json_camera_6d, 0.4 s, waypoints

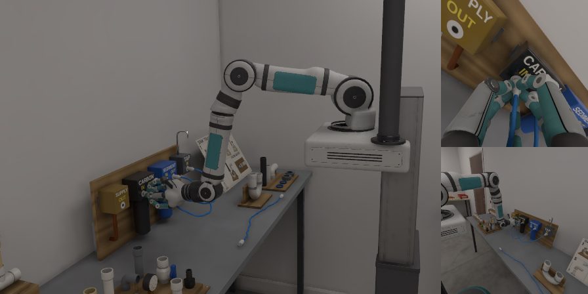R -257 177 1629, -89 11 44, 44 -5 90, 8, tips 0 -13 147, 17 -5 143, 7 12 147, -5 8 145, -9 -3 144. Base. Camera 711, -4 -98 -22
{"arm": {"position": [-0.257, 0.177, 1.629], "rotation": [-0.117, -0.993, 0.005, 0.441, -0.047, 0.896], "gripper": 0.008, "thumb": [0.000, -0.013, 0.147], "index": [0.017, -0.005, 0.143], "middle": [0.007, 0.012, 0.147], "ring": [-0.005, 0.008, 0.145], "little": [-0.009, -0.003, 0.144]}, "base": [0.000, 0.000, 0.000]}

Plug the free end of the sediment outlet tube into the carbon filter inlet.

{"arm": {"position": [-0.261, 0.174, 1.629], "rotation": [-0.108, -0.994, 0.004, 0.439, -0.044, 0.898], "gripper": 0.053, "thumb": [0.000, 0.028, 0.106], "index": [-0.025, 0.008, 0.095], "middle": [-0.023, -0.031, 0.081], "ring": [0.022, -0.031, 0.083], "little": [0.034, 0.012, 0.087]}, "base": [0.000, 0.000, 0.000]}
